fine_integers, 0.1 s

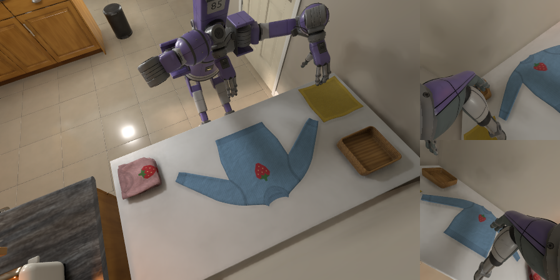R 354 -10 1101, 0 0 -100, 100 0 0, 96, tips 15 -12 123, 21 106 124, 4 106 125, -13 107 122. L 479 328 1126, 0 0 -100, -100 0 0, 96, tips 15 12 123, 21 -106 124, 4 -106 125, -13 -107 122. Base. Camera 972 -284 1833, -46 10 -88, 37 92 -9
35404,-1013,110062,22228,22198,37,9600,1493,-1203,12306,2112,10562,12425,394,10631,12533,-1255,10666,12164,47862,32816,112590,-22215,22199,-2,9600,1506,1205,12307,2108,-10568,12423,400,-10621,12530,-1251,-10690,12154,0,0,0

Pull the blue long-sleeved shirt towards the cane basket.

35535,-936,110011,22230,22201,-3,9600,1492,-1200,12307,2113,10562,12425,393,10631,12533,-1256,10666,12164,47994,32893,112497,-22225,22208,-1,9600,1506,1205,12307,2107,-10568,12423,400,-10621,12530,-1251,-10690,12154,4634,3047,-810
